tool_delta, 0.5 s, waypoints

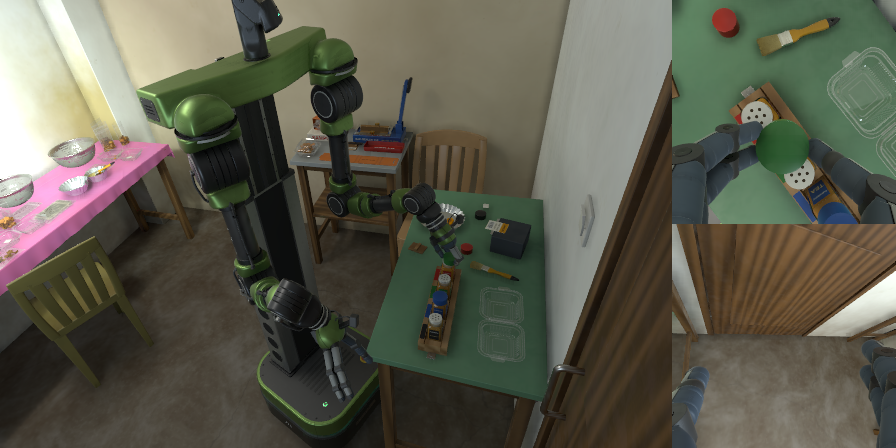R -50 850 551, 44 72 -54, -36 -41 -84, 126, tips 0 -75 146, 12 74 147, -12 74 147. L 255 930 994, 27 95 15, 48 0 -88, 36, tips 0 27 145, 12 -26 147, -12 -26 146. Base. Camera 1091, -7 61 79, 99 11 0

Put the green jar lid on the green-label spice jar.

R500500501i500500500m500500500 L420525493498499507486t500491498i500508498m500506499 B500500500
